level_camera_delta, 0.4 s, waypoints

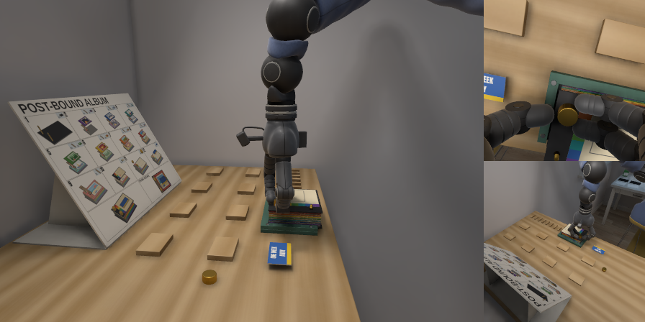R 75 247 632, 0 100 -1, -1 1 100, 21, tips 0 -23 159, 15 20 160, -15 20 161. Base. Camera 295, 0 23 97, 100 1 0

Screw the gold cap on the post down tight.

R499500500500500500488t500506500i500493500m500495500 B500500500
